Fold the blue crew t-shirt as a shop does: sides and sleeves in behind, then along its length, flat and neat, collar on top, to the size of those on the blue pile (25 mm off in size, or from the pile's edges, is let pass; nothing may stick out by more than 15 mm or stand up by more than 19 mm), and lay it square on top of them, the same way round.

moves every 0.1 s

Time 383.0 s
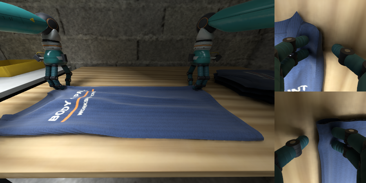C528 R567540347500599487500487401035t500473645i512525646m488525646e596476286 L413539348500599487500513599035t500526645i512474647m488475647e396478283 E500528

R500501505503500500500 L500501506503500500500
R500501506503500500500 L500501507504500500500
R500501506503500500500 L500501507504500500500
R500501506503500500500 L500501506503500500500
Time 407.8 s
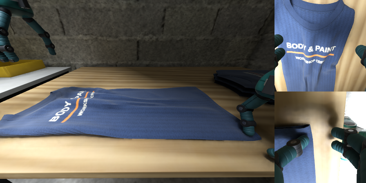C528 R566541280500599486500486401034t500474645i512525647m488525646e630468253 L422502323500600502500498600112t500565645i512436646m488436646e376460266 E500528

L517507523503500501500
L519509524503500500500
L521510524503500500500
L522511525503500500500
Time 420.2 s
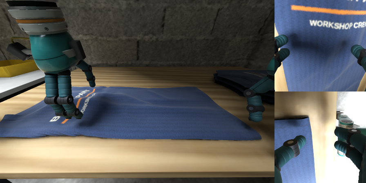C528 R565531280500599486499486401046t500468646i512531647m488531646e631463252 L463527303500597524501476597093t500555645i512446646m488445647e390481278 E500528

R489494502501502500500e494499510 L496496503499502500500t500493500i500512500m500512500
R485492503500503500500m500501500 L495494503499503500500t500496500i500513500m500512500
R483490504500504500500 L494494504499504500500t500496500i500512500m500512500
R480488504501505500500 L494493505499504500500t500494500i500512500m500512500
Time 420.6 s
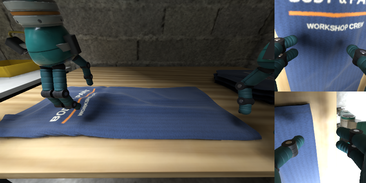C528 R559527281499599487494487401050t500466646i512533647m488533646e628464258 L460525304501597523506477597074t500550645i512459646m488458647e388479277 E500528

R477486504501505500500 L493492506499505500500t500492500i500505500m500511500
R474485505501505500500 L491491506498506500500t500491500i500505500m500505500
R472485506501506500500 L490491507498506500500t500491500i500504500m500504500
R469485507501507500500 L490490507498506500500t500498500i500501500m500501500
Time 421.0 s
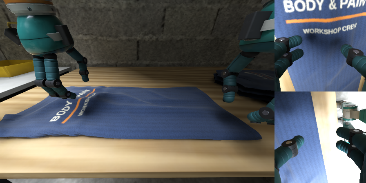C528 R547520284498599489485489402050t500466646i512533647m488533646e621465267 L457521307503598520515480597057t500540645i512465646m488466647e385475275 E500528

R467486507501507500500 L489490508498507500500t500494499i500506499m500507499
R465488507501507500500 L488490508498507500500t500497500i500502500m500501500
R463490507502508501500 L487490508498507500500t500495500e492488494
R461493507502509501500 L487491509498508500500t500496500i500502500m500501500
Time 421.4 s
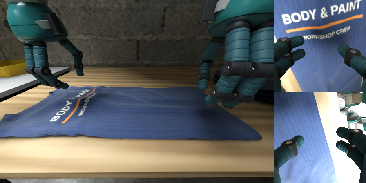C528 R531515287497600491474491404050t500466646i512533647m488533646e608467280 L451516310505599516525483595051t500536645i512468646m488468646e381471273 E500528

R460497508501509500500 L487493509498508500500t500489499i500508499m500508499
R459498509501509500500 L487495510498509500500t500498500i500501500m500501500
R458499509502509501500e461498520 L486496510498509501500i500498500m500497500
R457499508502509501500 L485497510498509501500t500504501i500495501
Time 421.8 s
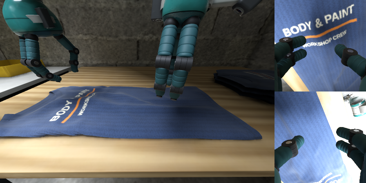C528 R513514291496600494461493408050t500466646i512533647m488533646e591467290 L446514314506599512538487592045t500532645i512470646m488470646e379468270 E500528

R456499508502509501500 L485498510498509500500
R456499508502510500500 L485499510497509500500
R456499509502510500500 L485500510497510500500
R456499509502509501500 L485499510498510500500
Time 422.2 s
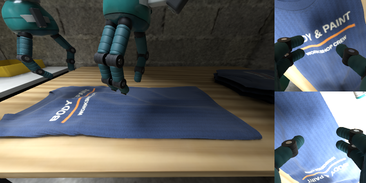C528 R494514295495600497448495415050t500466646i512533647m488533646e573466296 L439513319507599507551490585049t500534646i512467647m488467646e378467269 E500528

R456500509502509501500 L485499510498509501500
R457500508502509501500 L485499510498509501500
R458500508502509500500 L486500510497510500500
R459500508502509500500 L486500510498509500500
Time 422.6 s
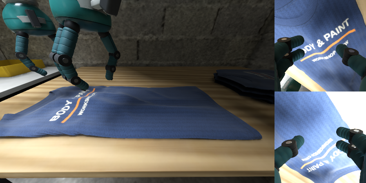C528 R475514299495600500437497423050t500466646i512533647m488533646e554465297 L433513323507600502563494577049t500534646i512467647m488467646e378466269 E500528

R460499508502509501500 L487500510498508501500
R462499507502508501500 L487499509498508501500
R463500507502507501500 L488499508498508500500
R465500507502507501500 L488500508498508500500
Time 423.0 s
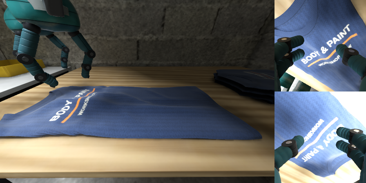C528 R458514303495600503428498431050t500466646i512533647m488533646e537464295 L427513327507600498572497569049t500534646i512467647m488467646e378466270 E500528

R467500506502507500500 L489500508498507500500
R470500506502506500500 L490500507499506501500
R473500505501506501500 L491500506499506501500
R476500505501505501500 L492500506499505500500
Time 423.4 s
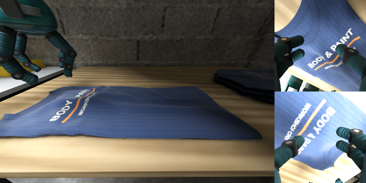C528 R446514305495600505422499438050t500466646i512533647m488533646e523462290 L423513330506600495578499562049t500534646i512467647m488467646e380466271 E500528

R479500504501504500500e477493487 L493500505499504500500
R482500503501503500500 L494500504499503501500
R486500503501503501500 L495500503499503501500
R491501502501502501500 L497501502
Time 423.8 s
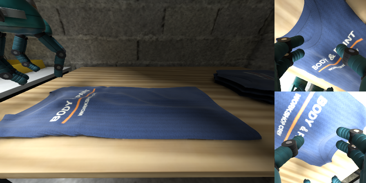C528 R439514307495600506419500442050t500466646i512533647m488533646e514461285 L420513331505600493581500558049t500534646i512467647m488467646e381466272 E500528

R494500501 L499500502500501500500
hold
hold
hold
R500500501 B499500497
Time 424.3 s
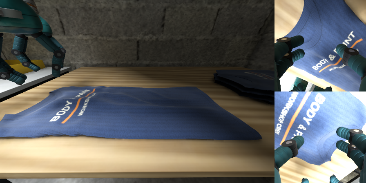C528 R438514307495600507419500442050t500466646i512533647m488533646e513460284 L420513332505600493581500558049t500534646i512467647m488467646e381466272 E500528

B496501488
B493503475
L500499499 B489505461
B485507450
